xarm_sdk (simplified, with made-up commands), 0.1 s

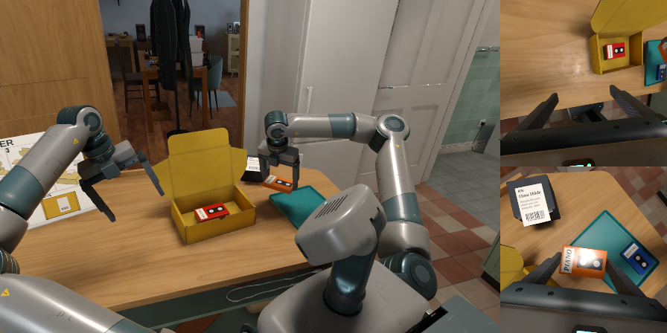R 600 -274 1017, 16 -27 -95, -86 -52 1, 107. L 570 230 1110, -2 -34 -94, -8 -94 34, 128. Base. Camera -177 358 1631, 73 -47 -49, -52 -85 5
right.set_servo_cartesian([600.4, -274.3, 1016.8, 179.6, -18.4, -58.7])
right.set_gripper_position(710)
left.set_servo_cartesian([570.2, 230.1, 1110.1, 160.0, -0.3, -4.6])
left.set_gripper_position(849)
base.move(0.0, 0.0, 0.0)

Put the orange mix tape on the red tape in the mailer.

right.set_servo_cartesian([613.7, -194.3, 1025.9, 180.1, -18.2, -40.4])
right.set_gripper_position(651)
left.set_servo_cartesian([570.0, 230.4, 1110.3, 160.0, -0.3, -4.6])
